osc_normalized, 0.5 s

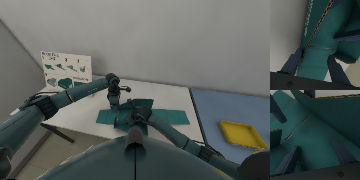R 407 52 18, 36 47 -81, 79 -61 0, 70. L 443 119 68, -19 -1 -98, -98 0 19, 56. Base. Head 0 46. Camera 107 0 578, 70 0 -71, 0 -100 0

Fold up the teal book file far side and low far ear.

[0.000, 0.000, 0.000, 0.000, 0.000, 0.000, -0.28, 0.279, 0.057, 0.108, -0.312, -0.159, 0.034, -0.02, 0.000, 0.000, 0.000, 0.000, 0.000]
